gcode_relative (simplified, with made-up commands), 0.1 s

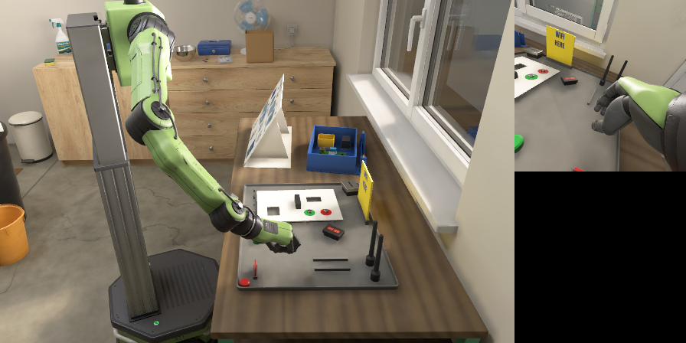R 286 -616 85, 25 21 -94, 92 -36 17, 18, tips 15 30 125, 23 63 125, 6 63 125, -10 40 66. Base. Camera -66 -1424 825, 29 82 -49, 94 -35 -2

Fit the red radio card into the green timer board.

G91 G1 X-17.0 Y3.5 Z-1.3 A1.3 B1.3 C1.4 S18.2
